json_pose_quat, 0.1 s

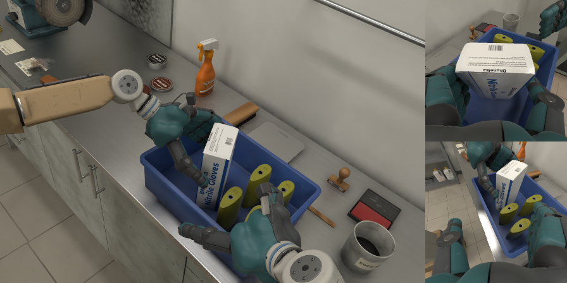R 649 -273 199, 35 73 -59, 91 -42 1, 156, tips 0 -96 181, 43 93 184, 14 93 184, -14 93 184, -43 93 184. L 772 -86 153, 43 -69 -59, -85 -53 1, 136, tips 0 82 181, 43 -80 184, 14 -80 184, -14 -80 184, -43 -80 184. Camera 284 -457 786, 58 43 -69, 68 -72 13
{"right": {"position": [0.649, -0.273, 0.199], "rotation": [0.240, -0.751, -0.480, -0.384], "gripper": 0.156, "thumb": [0.000, -0.096, 0.181], "index": [0.043, 0.093, 0.184], "middle": [0.014, 0.093, 0.184], "ring": [-0.014, 0.093, 0.184], "little": [-0.043, 0.093, 0.184]}, "left": {"position": [0.772, -0.086, 0.153], "rotation": [0.223, 0.780, -0.431, 0.397], "gripper": 0.136, "thumb": [0.000, 0.082, 0.181], "index": [0.043, -0.080, 0.184], "middle": [0.014, -0.080, 0.184], "ring": [-0.014, -0.080, 0.184], "little": [-0.043, -0.080, 0.184]}}

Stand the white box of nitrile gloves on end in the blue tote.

{"right": {"position": [0.648, -0.272, 0.199]}, "left": {"position": [0.760, -0.067, 0.186], "rotation": [0.220, 0.782, -0.432, 0.391], "gripper": 0.145, "thumb": [0.000, 0.087, 0.181], "index": [0.043, -0.084, 0.184], "middle": [0.014, -0.084, 0.184], "ring": [-0.014, -0.084, 0.184], "little": [-0.043, -0.084, 0.184]}}
